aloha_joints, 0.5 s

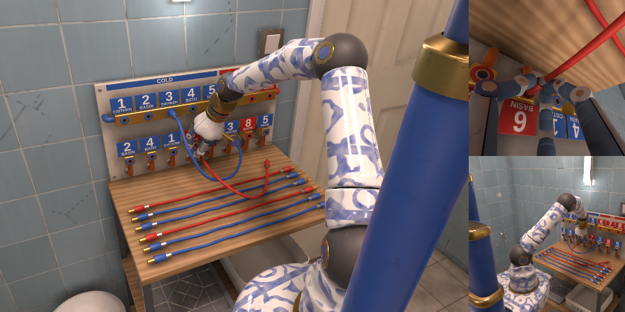R joints 34 43 38 90 -15 34 -93, 658 -14 94, 36 23 -90, -13 97 19, 6, tips 0 -24 145, 3 1 146, -6 2 148. Torso joints 461. Base. Camera -172 389 675, 70 -46 -54, -52 -85 4
[0.588, 0.751, 0.664, 1.571, -0.270, 0.595, -1.615, 0.04, 0.000, -0.024, 0.145, 0.003, 0.001, 0.146, -0.006, 0.002, 0.148, 0.461, 0.000, 0.000, 0.000]

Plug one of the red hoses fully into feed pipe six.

[0.548, 0.812, 0.649, 1.456, -0.284, 0.644, -1.619, 0.37, 0.000, 0.014, 0.120, -0.038, -0.022, 0.092, 0.040, -0.023, 0.089, 0.461, -0.001, 0.000, 0.000]
